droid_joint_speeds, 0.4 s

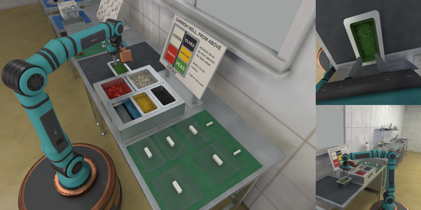R joints -49 -2 100 0 82 121, 441 429 125, 0 -1 -100, 95 30 0, 38. Base. Camera 430 -716 887, 15 68 -72, 98 -22 0

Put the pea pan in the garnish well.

[-0.05, 0.05, 0.08, 0.00, -0.13, 0.05, 0.66, 0.000, 0.000, 0.000]
